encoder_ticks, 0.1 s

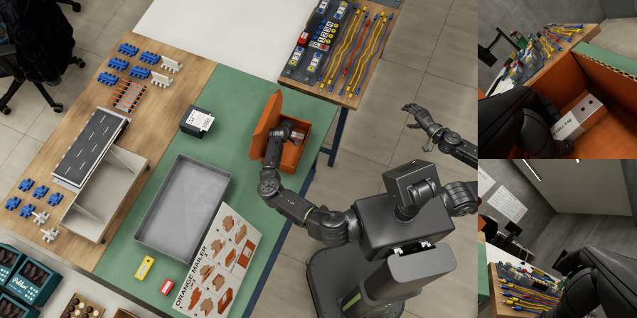R joints -11 71 -8 127 -13 -15 85, 499 -255 212, 63 34 -69, 68 18 71, 66, tips 13 0 105, 18 79 105, 3 79 105, -11 79 102, -23 80 90. L joints 55 35 -68 62 79 -37 -18, 648 192 21, 5 -8 -100, -82 57 -9, 24, tips 13 -19 104, 16 -56 105, 3 -55 106, -10 -55 102, -23 -51 92. Torso joints 784. Base. Camera -276 492 1853, 42 -2 -91, -22 -97 -8
1917,2857,1960,3493,1896,1878,3015,66,13,0,105,18,79,105,3,79,105,-11,79,102,-23,80,90,2677,2446,1278,2755,2948,1624,1839,24,13,-19,104,16,-56,105,3,-55,106,-10,-55,102,-23,-51,92,784,0,0,2048

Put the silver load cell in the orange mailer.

1917,2857,1960,3493,1895,1878,3015,66,13,0,105,18,78,105,4,79,105,-10,80,102,-23,79,90,2682,2452,1278,2766,2944,1618,1849,26,13,-18,104,16,-57,105,3,-57,106,-10,-56,102,-23,-52,92,785,0,0,2048
